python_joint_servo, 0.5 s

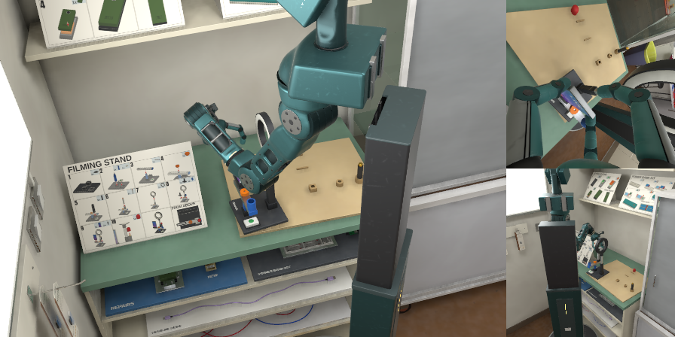R joints 25 27 89 -28 -89 155, 422 -313 261, -50 -44 -75, -85 40 33, 56, tips 0 -44 153, 18 10 147, -39 22 152. Torso joints 830. Base. Camera -242 1002 1375, 33 -70 -64, -93 -37 -7
arm.servo_j([0.431, 0.470, 1.545, -0.493, -1.547, 2.702])
arm.gripper.move(0.056)
arm.move_thumb(0.000, -0.044, 0.153)
arm.move_index(0.018, 0.010, 0.147)
arm.move_middle(-0.039, 0.022, 0.152)
torso.move(0.830)
base.move(0.000, 0.000, 0.000)

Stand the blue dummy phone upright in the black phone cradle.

arm.servo_j([0.445, 0.457, 1.564, -0.466, -1.535, 2.706])
arm.gripper.move(0.042)
arm.move_thumb(0.000, -0.027, 0.149)
arm.move_middle(-0.014, 0.014, 0.145)
